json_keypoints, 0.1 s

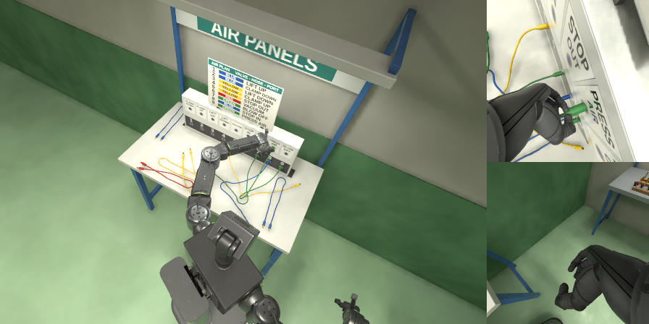R 387 -375 1052, 10 61 -78, 64 -64 -42, 14, tips 14 21 90, 14 58 92, 5 37 62, -8 34 56, -18 33 50. L 682 392 1011, 75 -42 -51, 25 -53 81, 0, tips 14 -34 89, 15 -49 91, 5 -38 53, -9 -35 48, -18 -35 43. Base. Camera -122 -183 2212, 41 41 -81, 80 -60 10
{"right": {"points": [375.0, -449.1, 1146.4, 376.4, -364.5, 1059.6, 398.2, -386.3, 1045.3], "thumb": [14.2, 20.7, 90.3], "index": [14.1, 58.0, 91.6], "middle": [5.0, 36.6, 62.5], "ring": [-8.0, 34.0, 55.9], "little": [-18.1, 32.7, 50.1]}, "left": {"points": [591.3, 442.4, 1071.9, 684.4, 387.0, 1019.1, 679.3, 397.6, 1002.9], "thumb": [13.9, -34.0, 89.4], "index": [15.4, -49.2, 90.5], "middle": [5.2, -37.7, 52.8], "ring": [-8.8, -35.2, 47.9], "little": [-18.3, -34.6, 43.3]}, "base": [0.0, 0.0, 0.000]}

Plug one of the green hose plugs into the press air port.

{"right": {"points": [378.2, -447.6, 1145.8, 379.4, -363.1, 1058.9, 401.2, -384.9, 1044.7], "index": [14.0, 58.2, 91.4], "middle": [5.0, 36.7, 62.6], "little": [-18.0, 32.9, 49.6]}, "left": {"points": [586.9, 445.3, 1073.2, 680.3, 388.3, 1022.6, 674.2, 401.4, 1002.5], "thumb": [14.4, -24.4, 90.4], "index": [14.5, -54.7, 91.0], "middle": [5.2, -37.0, 60.0], "ring": [-8.8, -34.2, 53.0], "little": [-17.8, -33.5, 47.4]}, "base": [0.2, 0.1, 0.000]}
